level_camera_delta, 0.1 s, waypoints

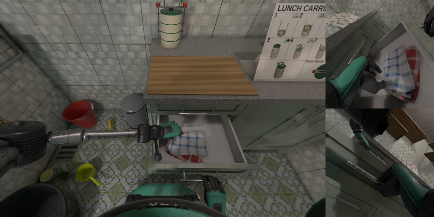R 197 644 81, 0 54 84, 0 -84 54, 0, tips 15 45 122, 21 51 125, 4 46 123, -12 48 123, -28 58 110. L 68 586 268, 22 95 22, -92 28 -28, 14, tips 15 -27 124, 15 -68 125, 6 -44 75, -10 -40 66, -21 -39 59. Base. Head 0 45. Camera 1289, 0 79 61, 100 0 0

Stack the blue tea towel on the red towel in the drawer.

R502499500500500500501t502528484i498475486m500498498r501499499l501497499 L491507502502514500502t500501500i500499500m500500500r500500500l500500499 B500500500
